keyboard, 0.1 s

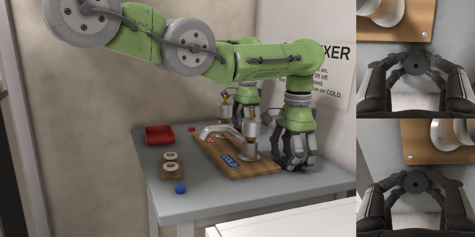R 277 325 643, 0 100 0, -26 0 97, 32, tips 20 -23 146, 18 24 146, -18 26 146, -18 -26 146. L 218 325 891, 0 100 0, -26 0 97, 33, tips 20 25 146, 18 -24 146, -18 -24 147, -18 26 146. Base. Camera 341, -1 30 95, 100 2 0

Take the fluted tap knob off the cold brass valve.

R> thumb 0 -2 1 L> thumb 0 2 0 index 0 -1 0 middle 0 -1 0
